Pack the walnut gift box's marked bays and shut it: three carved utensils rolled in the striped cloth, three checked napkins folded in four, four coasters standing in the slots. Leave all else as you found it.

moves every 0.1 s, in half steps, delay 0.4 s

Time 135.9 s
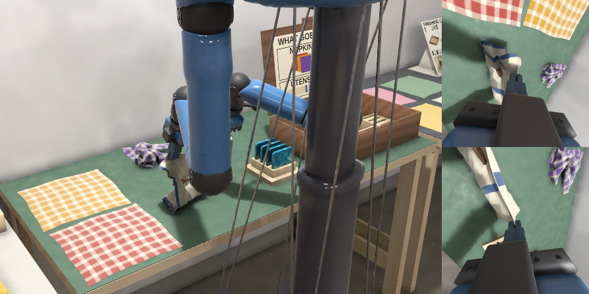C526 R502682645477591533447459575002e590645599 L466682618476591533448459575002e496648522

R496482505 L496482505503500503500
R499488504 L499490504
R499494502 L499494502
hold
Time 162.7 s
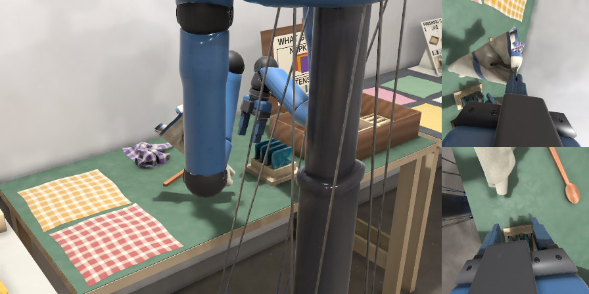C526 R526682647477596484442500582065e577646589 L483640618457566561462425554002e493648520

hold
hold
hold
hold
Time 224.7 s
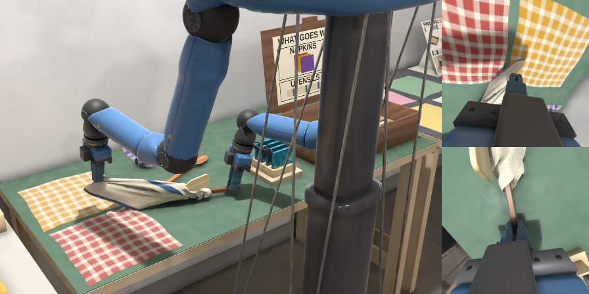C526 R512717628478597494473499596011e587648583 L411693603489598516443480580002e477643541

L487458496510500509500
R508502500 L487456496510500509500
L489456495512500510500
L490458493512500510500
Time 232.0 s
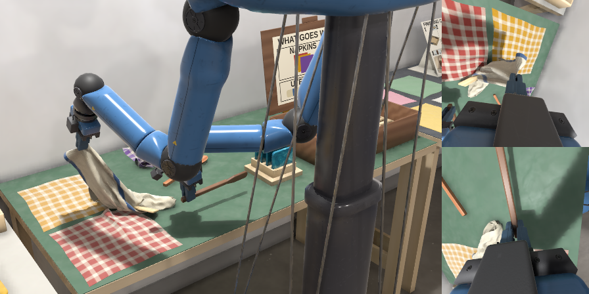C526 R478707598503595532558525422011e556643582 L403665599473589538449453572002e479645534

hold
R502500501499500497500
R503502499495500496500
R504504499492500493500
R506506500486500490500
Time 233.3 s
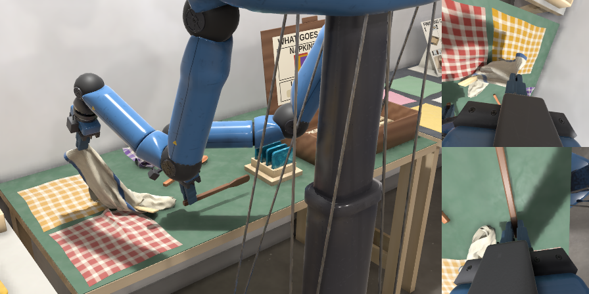C526 R480710597516598514558502419011e550641585 L403665599473588538449453572002e479645534

R508512500481500488500
R508514500481502488500
R506516500481500486500
R506518500483500486500
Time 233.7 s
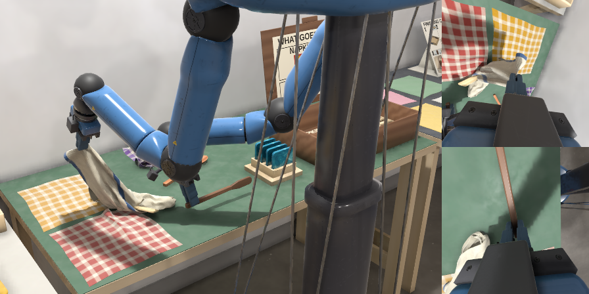C526 R482712597526596500558484420011e545638588 L403665599473588538449453572002e479645534

R504518499485500489500
R504514499486500491500
R504508501492500493500
R502504501495500496500
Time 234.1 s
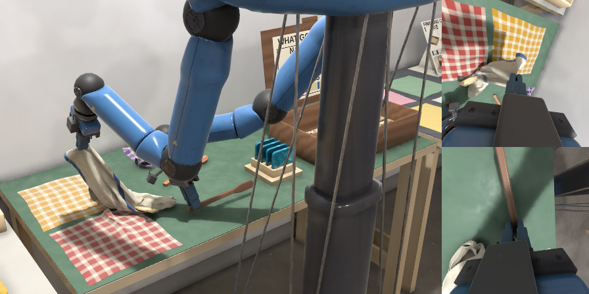C526 R483716597536592485555466424011e537633592 L404665599473588538449453572002e479645534

R501502498
hold
hold
hold
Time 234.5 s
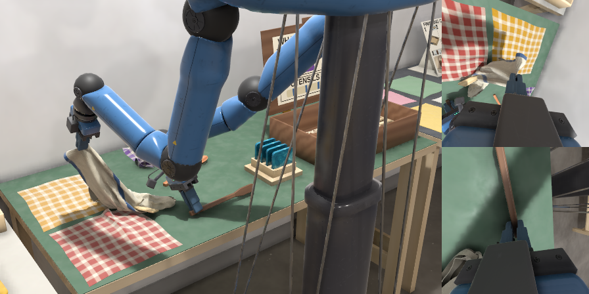C526 R484719597542588477552456427011e527625596 L403665599473589538449453572002e479645534

R502498501500500500514
hold
R499496502
R497494501
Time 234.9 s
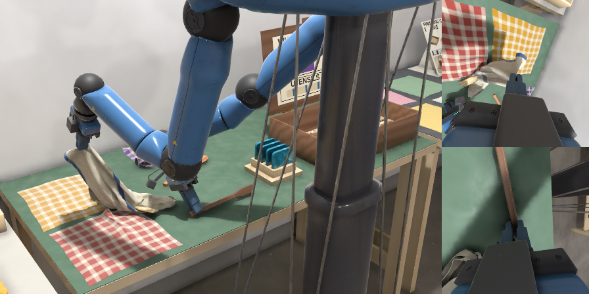C526 R484719597542588477552456427011e525624596 L403665599473588538449453572002e479645534

R497494501
R499494502
R499494504502500501500
R501492504506500502500
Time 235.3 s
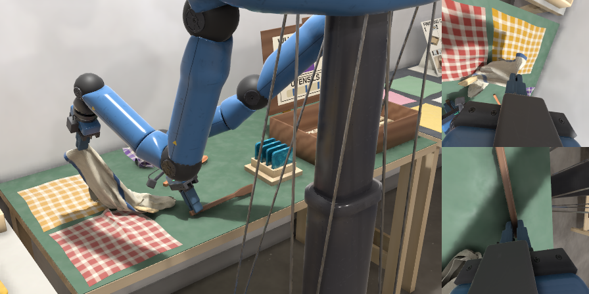C526 R484718597542588477553456427017e526624596 L403665599473589538449453572002e479645534

R502484507508500507500
R501476511514500510500
R504472514514500515500
R509470513513502519500
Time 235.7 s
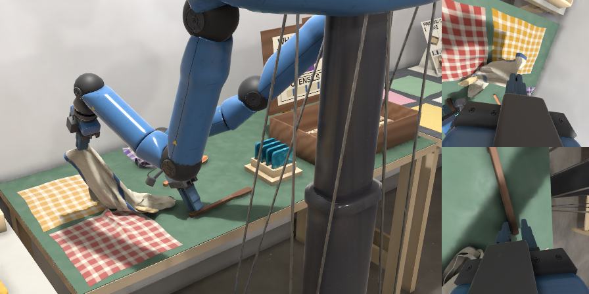C526 R484717598541588478553457427025e527625596 L403665599473589538449453572002e479645534

R512472514512502521500
R515472513510502522500
R515472513510502522500
R514472515512500521500
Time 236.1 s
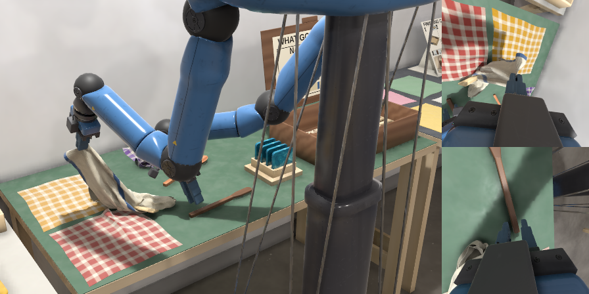C526 R484712600533594486556469423025e539634593 L403665599473589538449453572002e479645534

R512472514512500521500
R513470512512502521500
R513472512511502520500
R511478512509502518500
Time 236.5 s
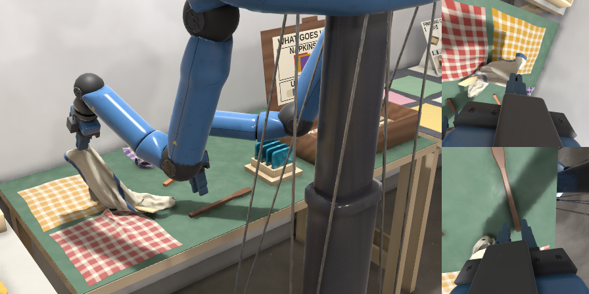C526 R488705603516599494558486420025e554642590 L403665599473589538449453572002e479645534

R508486509505500512500
R505490504503500505500
R501496503501500503500
R500498500502500501500
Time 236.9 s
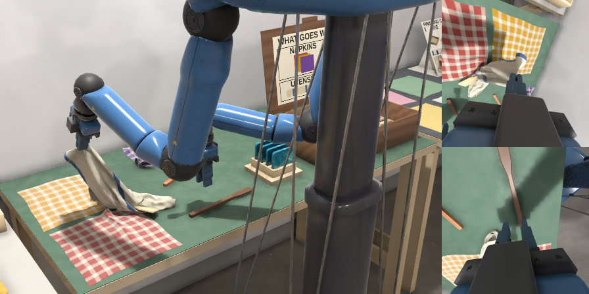C526 R490699606501600503559502419025e567646588 L403665599473588538449453572002e479645534

R500500500
hold
hold
R498498508
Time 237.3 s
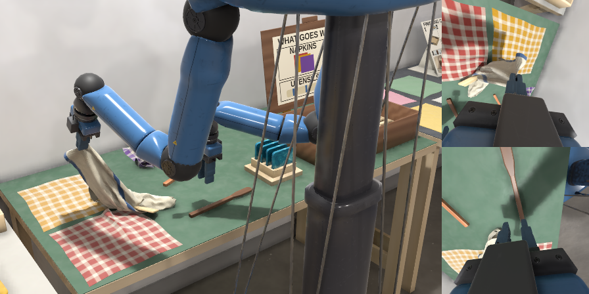C526 R491697607496600505558506419025e571647587 L403665599473588538449453572002e479645534

R494498519500496500500
R489498536500492500500
R482496551500490500503
R480496565500490500500
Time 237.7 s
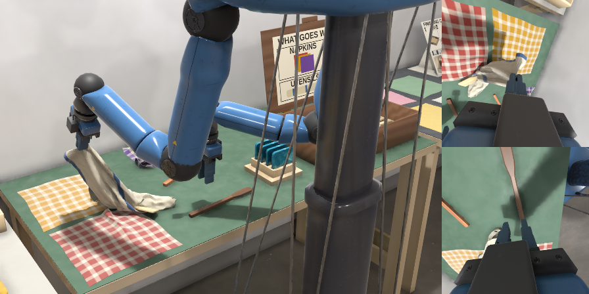C526 R491697607497600506558507419025e571647587 L403665599473588538449453572002e479645534

R478496573500488500504
R477496575500486500500
R475494576500486500505
R475494576500486500500
